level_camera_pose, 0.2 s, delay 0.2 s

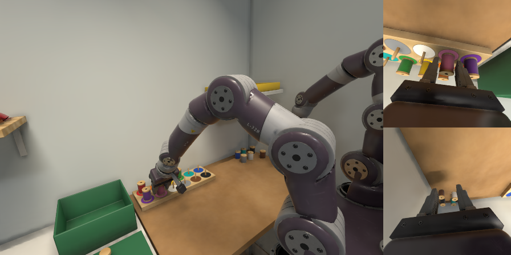R 414 312 781, -19 94 29, -82 1 -57, 44. L -150 398 616, -32 83 45, -83 -1 -56, 41. Base. Camera 1246, -2 25 97, 100 7 0
R604578445481594529418501443044 L463599404468583545417499444041 B500500500

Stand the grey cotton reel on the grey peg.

R602578446480593530418501443041 L463598403468583545417499444041
